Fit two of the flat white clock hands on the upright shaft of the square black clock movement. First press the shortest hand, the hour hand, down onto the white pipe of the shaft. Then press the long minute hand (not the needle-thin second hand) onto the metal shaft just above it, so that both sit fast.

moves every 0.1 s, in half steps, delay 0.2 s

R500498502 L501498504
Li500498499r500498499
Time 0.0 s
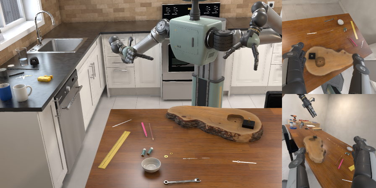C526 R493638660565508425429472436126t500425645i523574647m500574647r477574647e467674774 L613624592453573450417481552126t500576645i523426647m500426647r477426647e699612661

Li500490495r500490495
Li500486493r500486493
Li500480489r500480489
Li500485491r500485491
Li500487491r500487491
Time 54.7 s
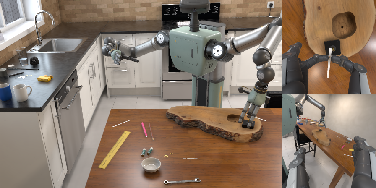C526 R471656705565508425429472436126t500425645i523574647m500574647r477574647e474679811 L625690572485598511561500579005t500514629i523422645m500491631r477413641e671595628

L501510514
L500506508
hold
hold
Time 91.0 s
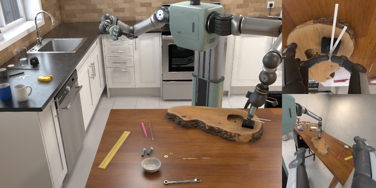C526 R471616705565508425429472436126t500425645i523574647m500574647r477574647e474638812 L625694576476596510462500408003t500514629i523413640m500493631r477413640e684598625

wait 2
Lt500498499m500502499
Lt500500501m500501500
Lt500501500m500499500
hold
Lt500502500m500498500
Lt500504500i500493496m500493500r500493496
Lt500506500i500490494m500492500r500490494
Lt500504500i500489493r500488492
Lt500501500i500492494r500492494
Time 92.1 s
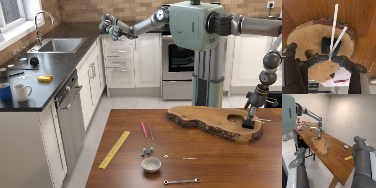C526 R471616705565508425429472436126t500425645i523574647m500574647r477574647e474638812 L625694576476596510462500408007t500515629i523411639m500491631r477411639e684598625

Li500495496r500495496
L500496502r500497497
L500490502i500498498
L500482502i500498498r500498498
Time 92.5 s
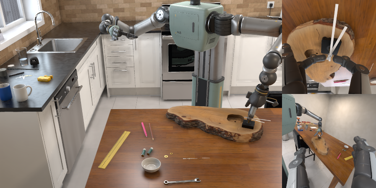C526 R471616705565508425429472436126t500425645i523574647m500574647r477574647e474638812 L625694576476596510462500408016t500518629i523400632m500485631r477399631e684598625

L500476502r500496497
L500470502i500497497
L500466502r500498498
L501462506498500499500e502484508
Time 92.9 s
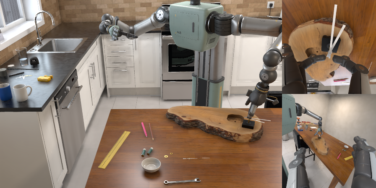C526 R471616705565508425429472436126t500425645i523574647m500574647r477574647e474638812 L625691576476596510462500408016t500518629i523400631m500484631r477400631e685598625

L500460510494500499500e512474518
L498450519487500499500e517468531
L498432525481500498500e523458546
L499426529481500498500e522456550
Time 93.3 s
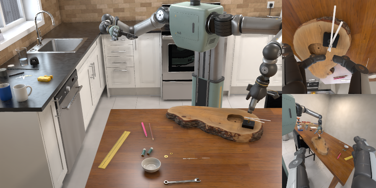C526 R471616704565508425429472435126t500425645i523574647m500574647r477574647e474639811 L625684577476597508462498408016t500518629i523400631m500484631r477398629e686594628

L498432527483500498500e517458545
L497446521487502499500e510464535
L497462515492502500500e506472525
L500478508494500499500e504482518
